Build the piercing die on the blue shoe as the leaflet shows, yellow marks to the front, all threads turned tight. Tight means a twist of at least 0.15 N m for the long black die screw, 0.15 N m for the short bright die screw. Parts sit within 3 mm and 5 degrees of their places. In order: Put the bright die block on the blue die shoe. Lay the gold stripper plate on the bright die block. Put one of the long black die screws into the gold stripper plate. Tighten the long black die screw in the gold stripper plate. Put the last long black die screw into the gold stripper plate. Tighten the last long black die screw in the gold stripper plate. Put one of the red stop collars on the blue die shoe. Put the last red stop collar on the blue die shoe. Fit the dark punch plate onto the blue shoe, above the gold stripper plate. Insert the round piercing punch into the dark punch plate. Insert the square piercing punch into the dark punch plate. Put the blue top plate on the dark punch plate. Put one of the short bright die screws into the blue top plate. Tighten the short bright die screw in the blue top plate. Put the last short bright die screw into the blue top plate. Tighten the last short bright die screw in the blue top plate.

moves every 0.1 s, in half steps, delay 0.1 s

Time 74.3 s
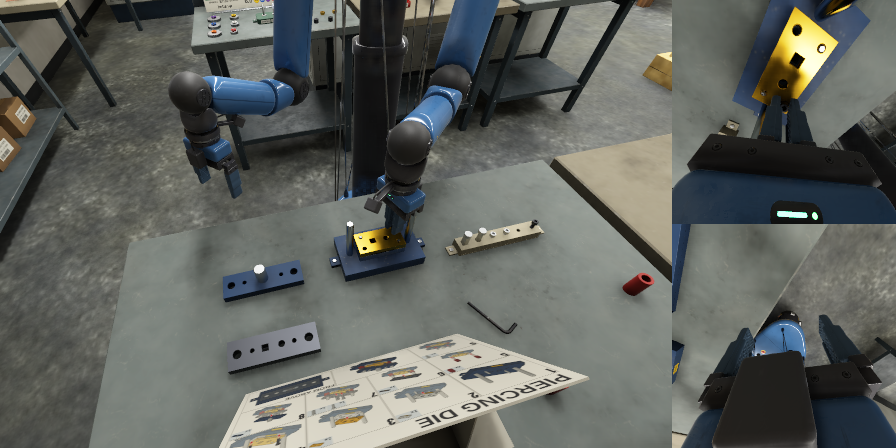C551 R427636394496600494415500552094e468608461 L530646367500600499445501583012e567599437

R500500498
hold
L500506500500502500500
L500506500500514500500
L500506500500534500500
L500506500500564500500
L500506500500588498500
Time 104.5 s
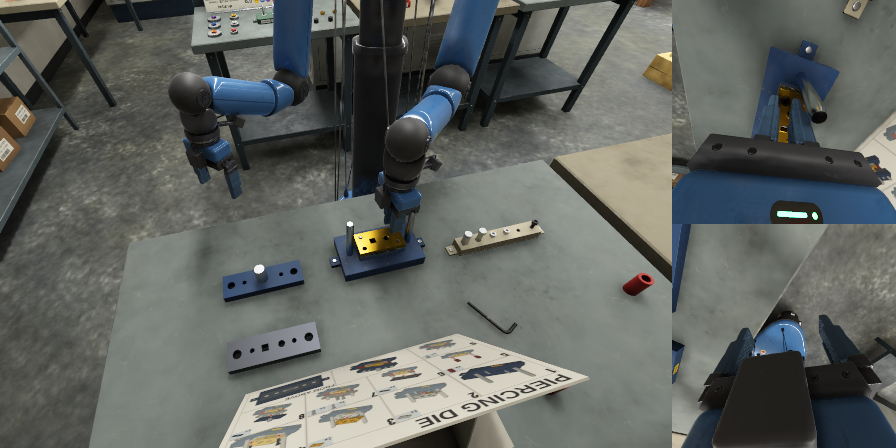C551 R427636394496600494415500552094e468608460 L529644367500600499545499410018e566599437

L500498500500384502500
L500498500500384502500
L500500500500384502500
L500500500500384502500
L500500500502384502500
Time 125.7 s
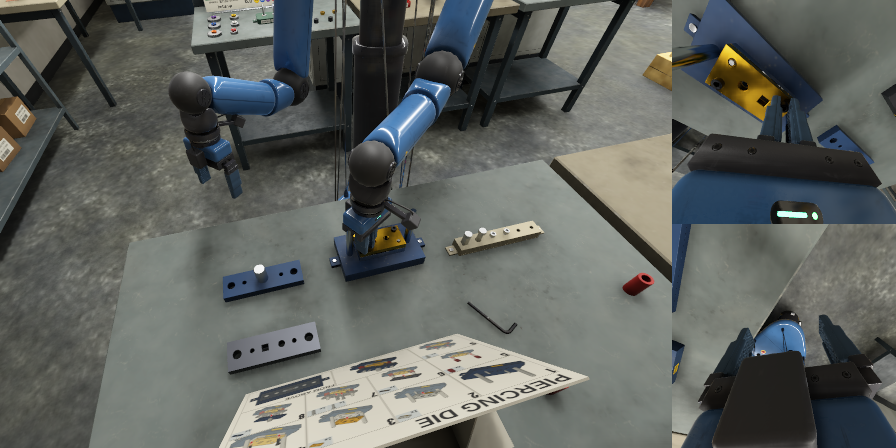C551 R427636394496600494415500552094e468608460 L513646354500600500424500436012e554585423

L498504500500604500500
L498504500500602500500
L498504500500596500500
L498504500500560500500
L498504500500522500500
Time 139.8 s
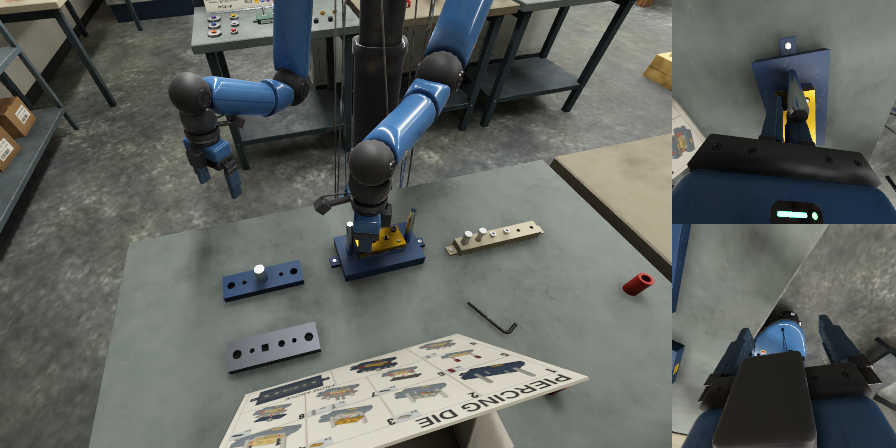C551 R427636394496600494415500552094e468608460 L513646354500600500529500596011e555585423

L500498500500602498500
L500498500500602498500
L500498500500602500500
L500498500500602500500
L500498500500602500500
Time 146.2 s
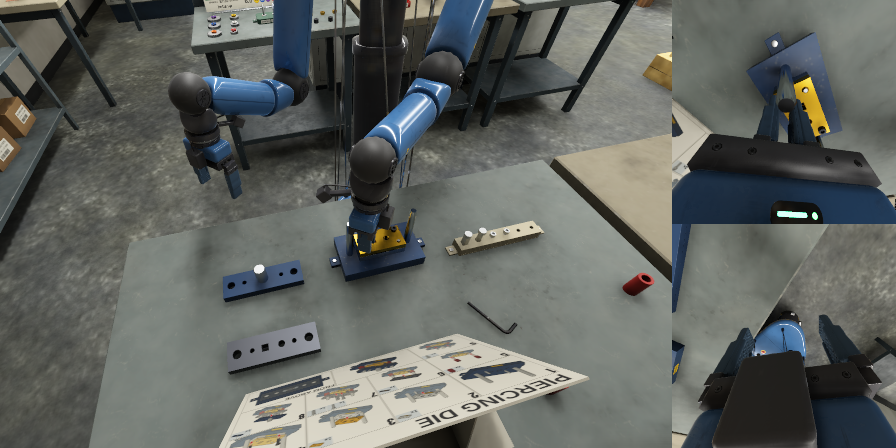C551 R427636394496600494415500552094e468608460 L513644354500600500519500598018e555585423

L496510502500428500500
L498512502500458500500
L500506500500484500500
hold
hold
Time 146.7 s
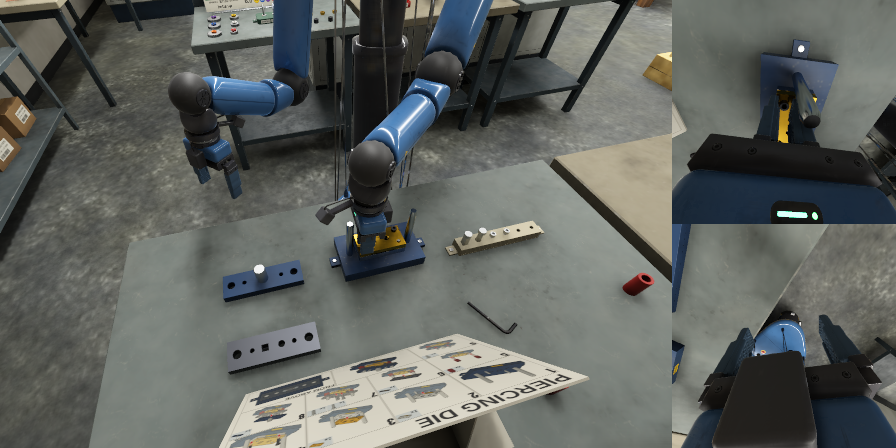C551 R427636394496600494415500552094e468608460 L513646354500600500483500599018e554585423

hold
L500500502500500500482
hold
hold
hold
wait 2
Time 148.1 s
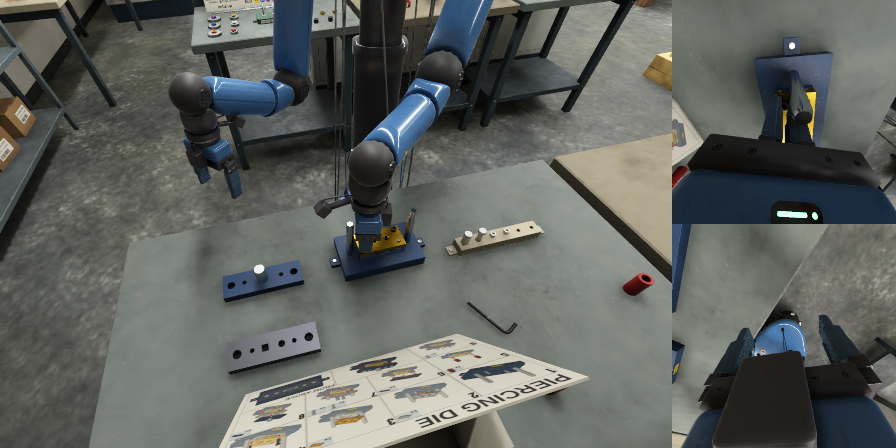C551 R427636394496600494415500552094e468608460 L513646354500600500521500598011e554585423

L500498502500600500500
L500498502500602500500
L500498502500602500500
L500498502500602500500
L500498502500602500500
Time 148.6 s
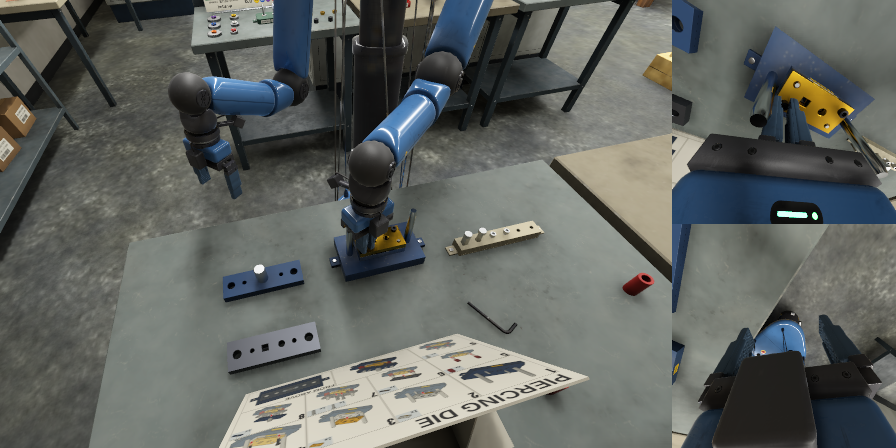C551 R427636394496600494415500552094e468608460 L513646354500600500593500538011e555585423

L500498502500602500500
L500498502500602500500
L500498502498602498500
L500498502498602498500
L500498502500602500500
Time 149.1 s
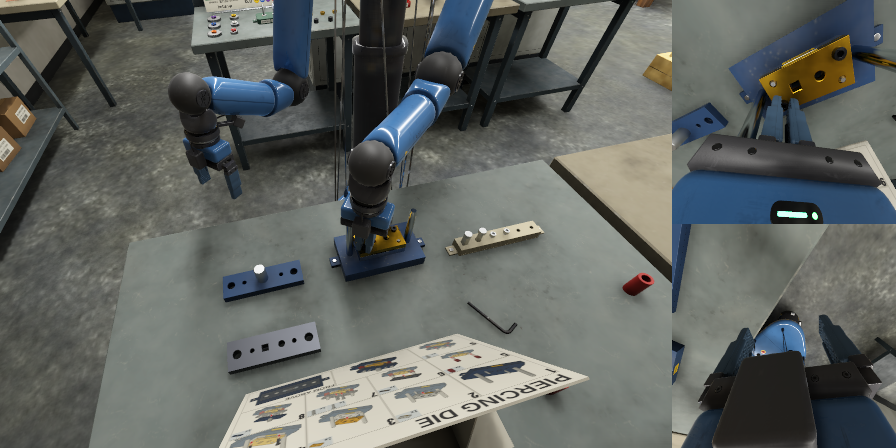C551 R427636394496600494415500552094e468608460 L513646354500600499583500444011e555586423

L500498502500602500500
L500498502500602498500
L500498502500602498500
L500498502500602498500
L500498502500602498500
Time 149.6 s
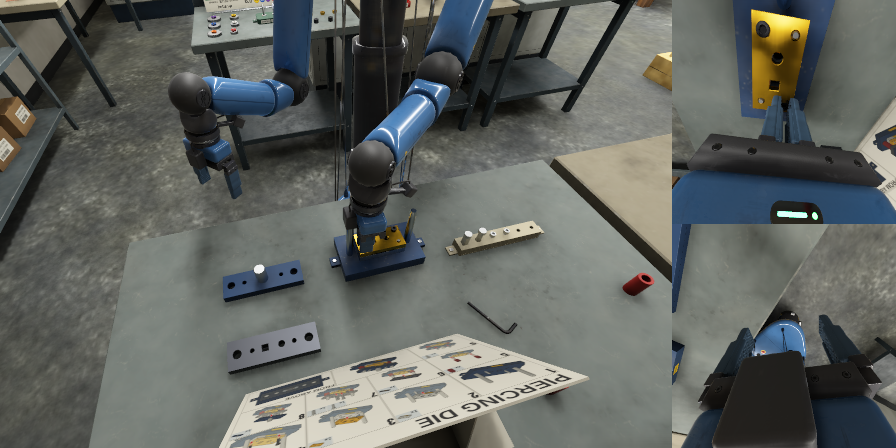C551 R427636394496600494415500552094e468608460 L513646354500600500509500400011e555585423

L500498500500602500500
L500498500500602500500
L500498500500602500500
L500498500500600500500
L500498500498600500500
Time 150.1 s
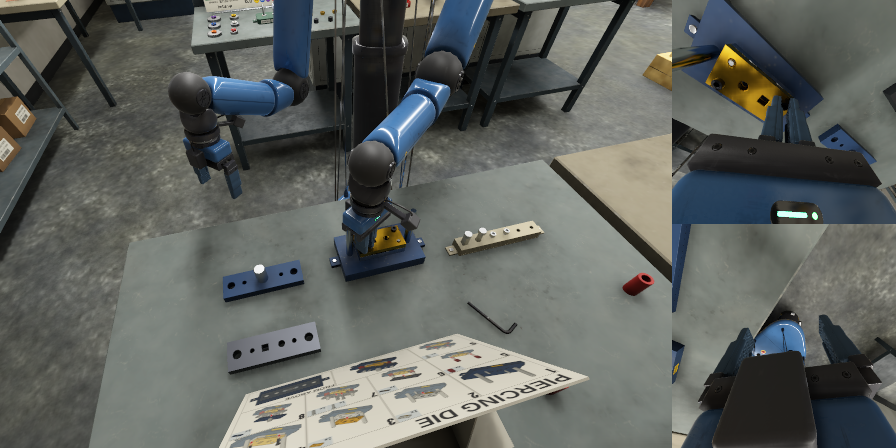C551 R427636394496600494415500552094e468608460 L513646355500600500417500444011e554585423

L500498500498602500500
L500498500500602498500
L500496500500602498500
L500496500500580500500
L500496500500538500500
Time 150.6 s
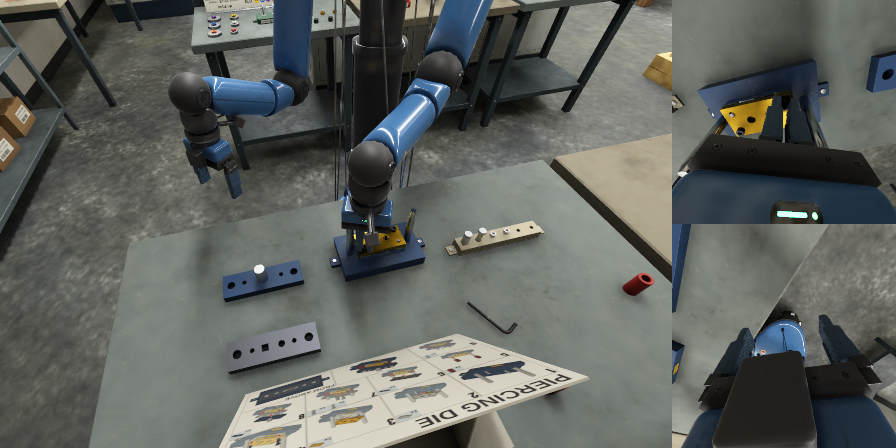C551 R427636394496600494415500552094e468608460 L513646355500600500405500531011e554585423

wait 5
L500494500
hold
hold
L500494500498500500510
L500494500498500500507
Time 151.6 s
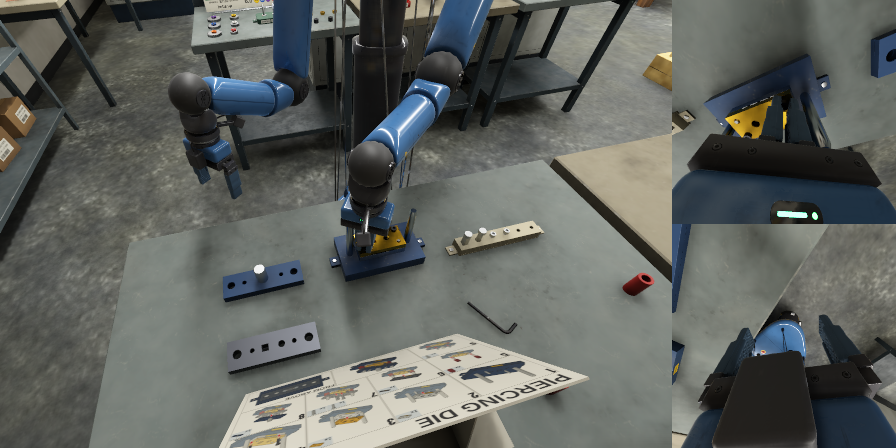C551 R427636394496600494415500552094e468608460 L513646355500600500406500535011e554585423

hold
hold
hold
hold
L500498500500490500500
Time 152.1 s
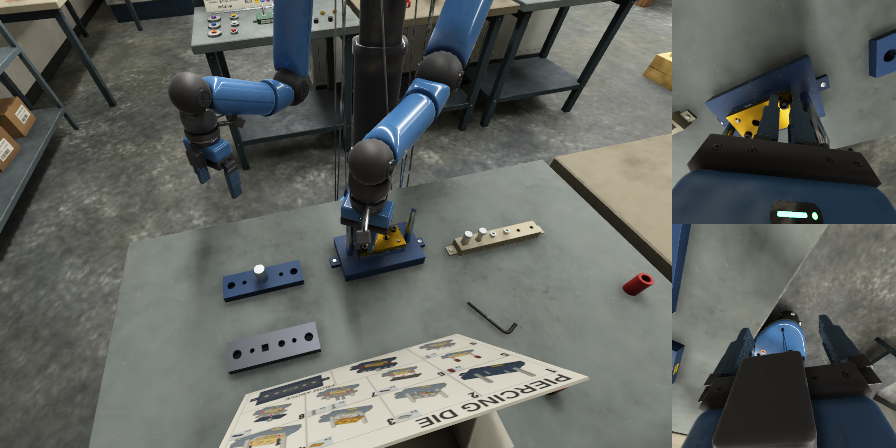C551 R427636394496600494415500552094e468608460 L513645354500600500406500535018e554585423

L502490500500472500500
L504488500500442502500
L504494500500410502500
L504498500502392500500
L502498500502386500500
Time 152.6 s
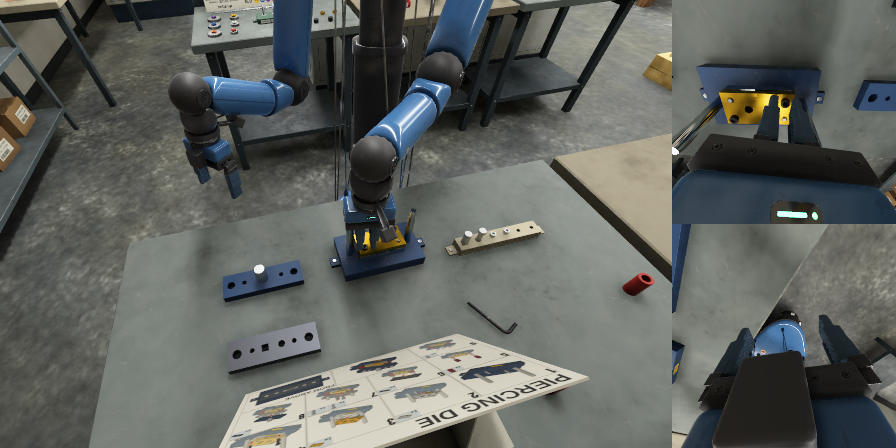C551 R427636394496600494415500552094e468608460 L513644354500600500404500471018e555585423

L500500500500384500500
L500500502500384500500
L500500502500384502500
L500500500500384502500
L502500500500384500500
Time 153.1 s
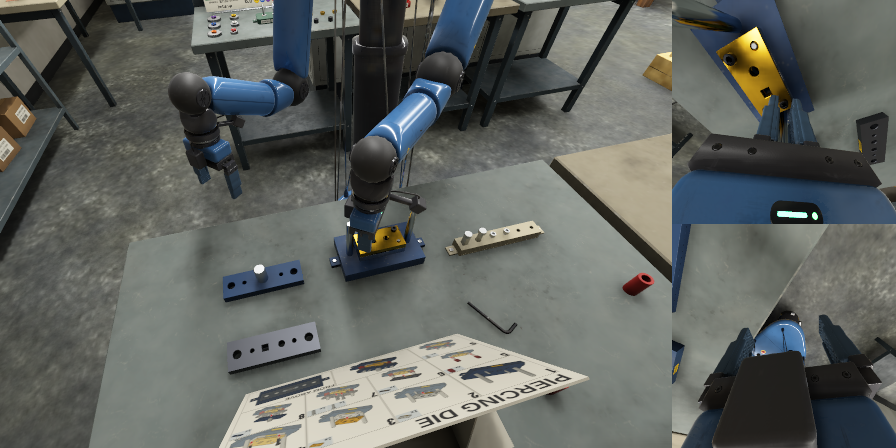C551 R427636394496600494415500552094e468608460 L513644354500600500473500404018e555586423

L500498500500384500500
L500498500500384500500
L500500500500386502500
L500500502500386502500
L500500502500384500500
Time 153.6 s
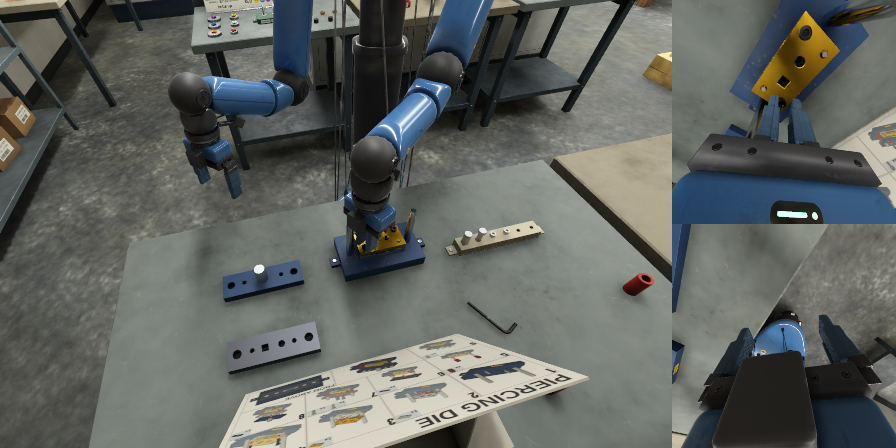C551 R427636394496600494415500552094e468608460 L514644354500600500581500441018e555586423

L500498500500384500500
L500498500500384502500
L500500500500384502500
L500500500500384502500
L500498500500384502500
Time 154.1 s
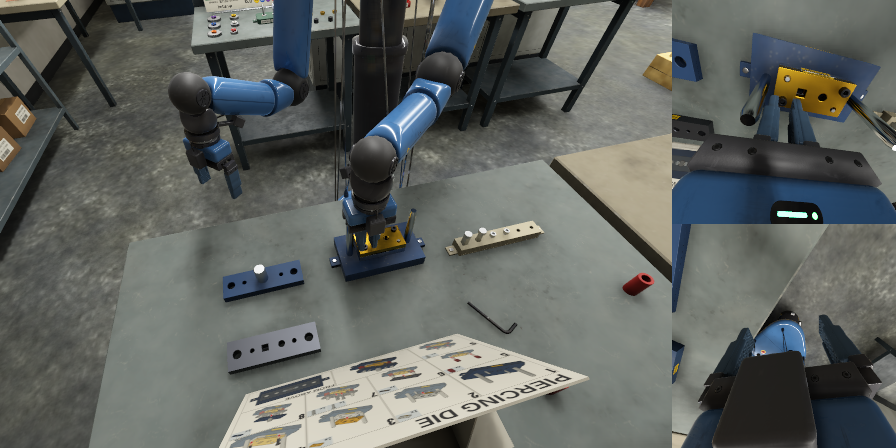C551 R427636394496600494415500552094e468608460 L513644354500600500588500547018e555586423

L502498500500386500500
L500500500500386500500
L496500502500384502500
L496504502500400502500
L496510502500428500500
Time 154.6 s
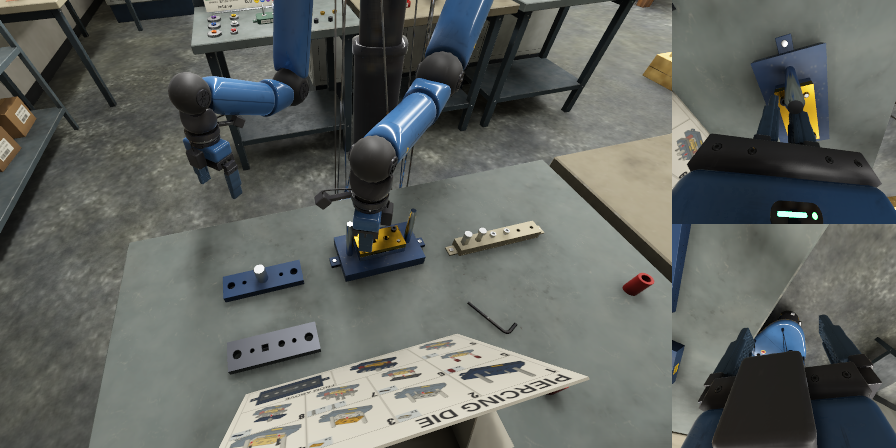C551 R427636394496600494415500552094e468608460 L513644354500600500510500599018e555586423

L498512502500460500500
L498506500500484500500
hold
hold
hold
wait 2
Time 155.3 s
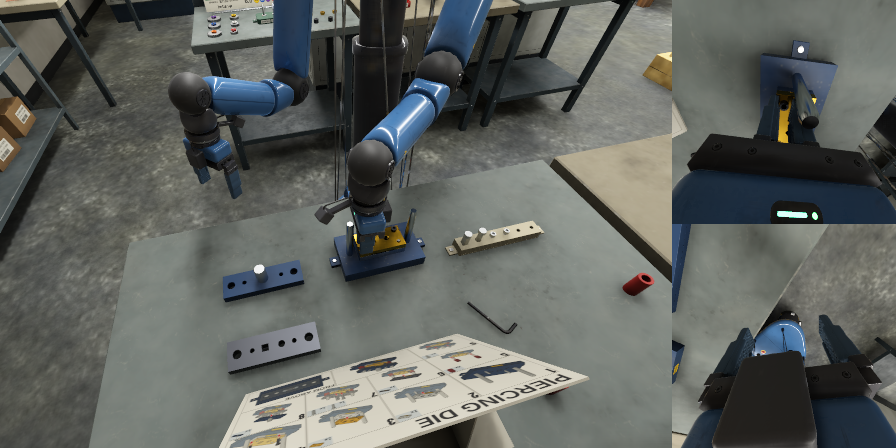C551 R427636394496600494415500552094e468608460 L513646354500600500484500599018e554585423

L502502502
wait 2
L500500500
hold
L500500500500500500482
hold
L500498498
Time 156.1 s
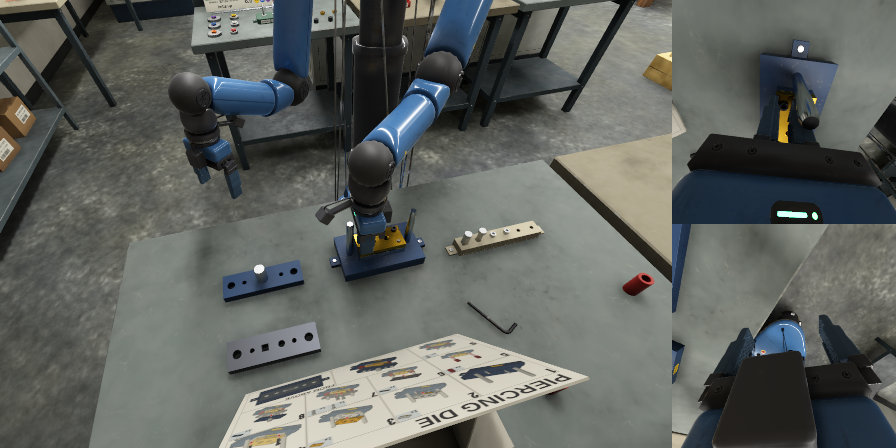C551 R427636394496600494415500552094e468608460 L513646355500600500484500599017e554585423

hold
hold
hold
L500498500500502500500
L500498500500516500500
L500498500500534500500
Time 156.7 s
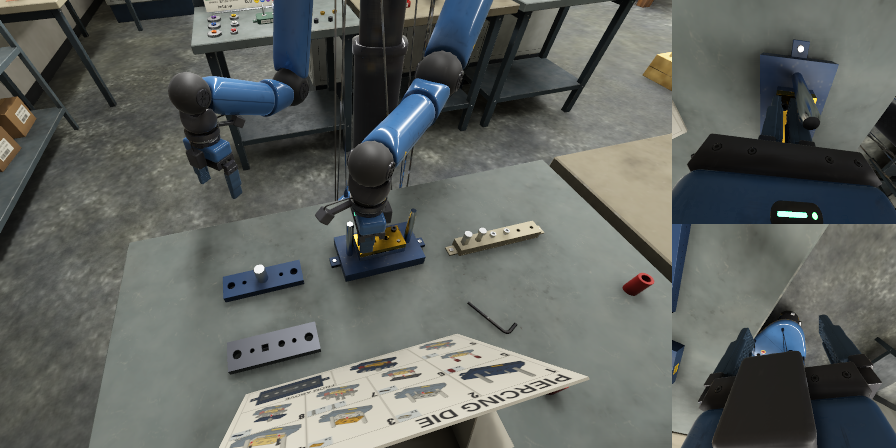C551 R427636394496600494415500552094e468608460 L513646354500600500489500599011e554585423

L500498500500564500500
L500498500500590500500
L500498500500600500500
L500498500500604500500
L500498500500604500500
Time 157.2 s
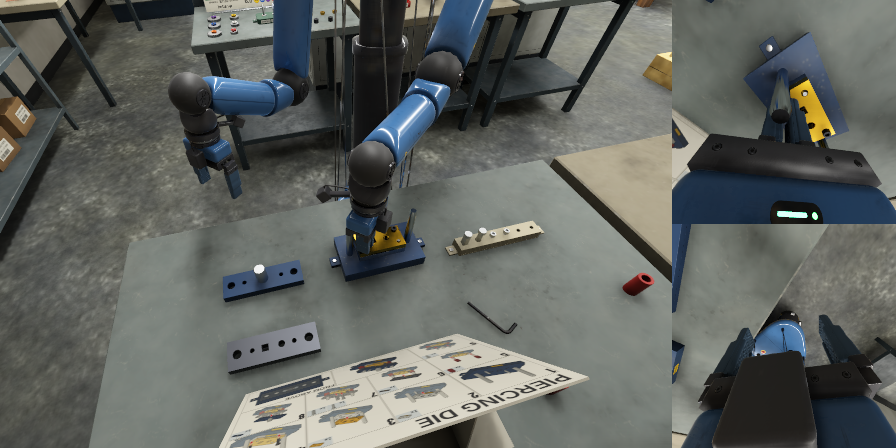C551 R427636394496600494415500552094e468608460 L513646354500600500557500582011e554585423

L500498500500604500500
L500498500500604498500
L500498500500604498500
L500498500500604500500
L500498500500604500500
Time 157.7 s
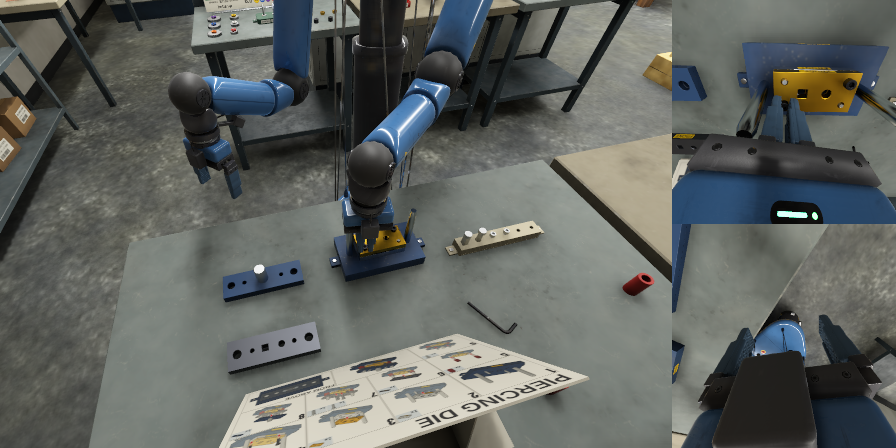C551 R427636394496600494415500552094e468608460 L513646354500600500599500487011e554585423

L500498500498602500500
L500498500498602500500
L500498500500604498500
L500498500500604498500
L500498500500604500500
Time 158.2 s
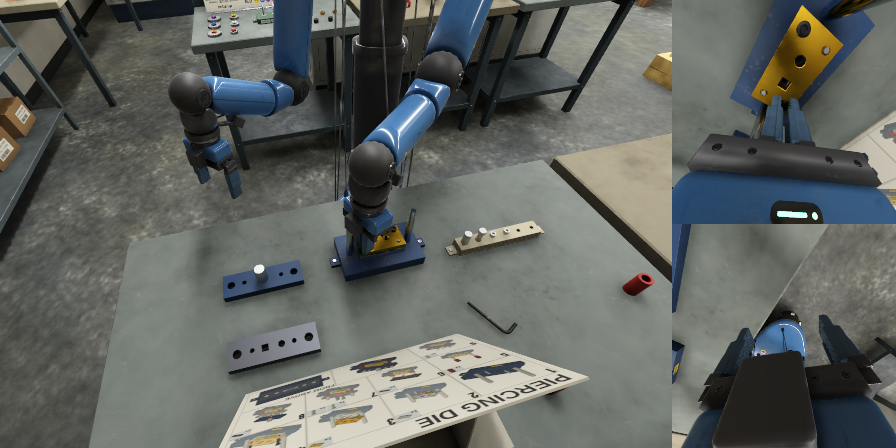C551 R427636394496600494415500552094e468608460 L513646354500600500543500410011e554585423

L500498500500604500500
L500498500498604500500
L500498500498604500500
L500498500500604498500
L500498500500606498500
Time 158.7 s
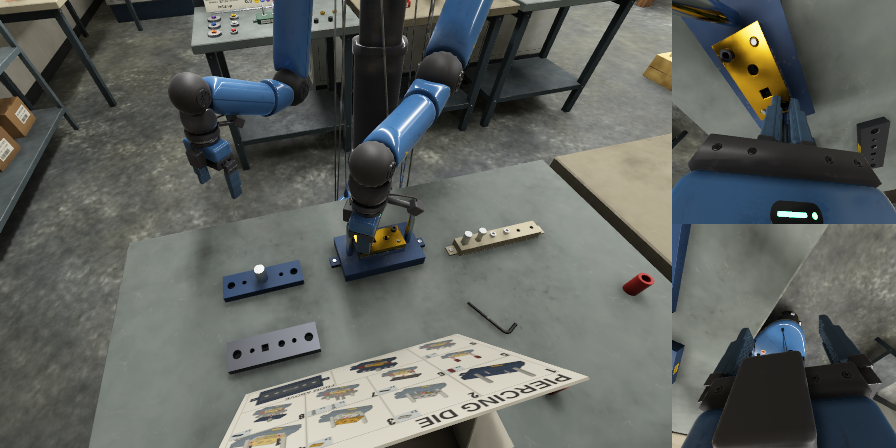C551 R427636394496600494415500552094e468608460 L513646354500600500448500415012e554585423

L500498500498606500500
L500498500498604500500
L500498500500602500500
L500498500500598500500
L500500500500562500500
